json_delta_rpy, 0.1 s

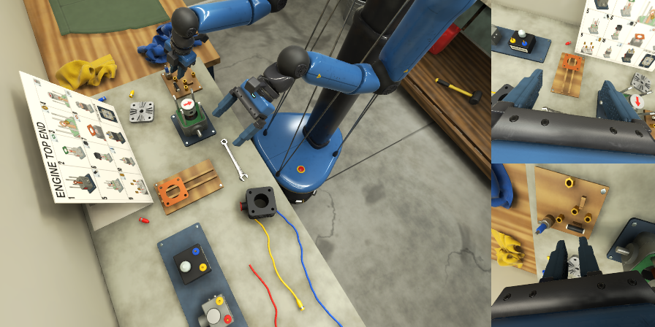R 564 -212 108, 22 -20 -95, -36 89 -27, 22. L 544 151 250, 81 5 -59, 7 -100 0, 94. Base. Camera 698 484 853, -22 -33 -92, -88 48 3

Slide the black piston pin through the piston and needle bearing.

{"right": {"position": {"x": 2.4, "y": 3.4, "z": -7.1}, "rotation": {"roll": -2.6, "pitch": 4.3, "yaw": 9.0}}}
